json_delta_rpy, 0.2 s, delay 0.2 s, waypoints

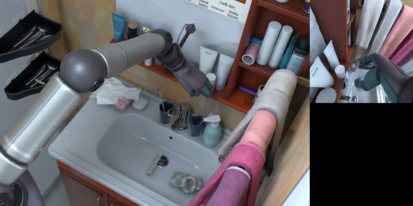R 751 45 509, 37 11 -92, 20 -98 -4, 43, tips 15 18 124, 24 76 126, 6 75 125, -10 40 66, -21 39 60. Camera 113 -543 1542, 37 47 -80, 82 -57 4

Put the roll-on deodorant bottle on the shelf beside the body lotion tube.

{"arm": {"position": {"x": -101.4, "y": -11.9, "z": 35.1}, "rotation": {"roll": -2.0, "pitch": -1.6, "yaw": -0.4}, "thumb": {"thumb_x": -0.4, "thumb_y": -0.2, "thumb_z": 0.0}, "index": {"index_x": -0.4, "index_y": 0.3, "index_z": 0.0}, "middle": {"middle_x": 0.0, "middle_y": 0.7, "middle_z": 0.0}, "ring": {"ring_x": -0.1, "ring_y": 0.1, "ring_z": 0.0}, "little": {"little_x": 0.2, "little_y": -0.1, "little_z": 0.1}}}
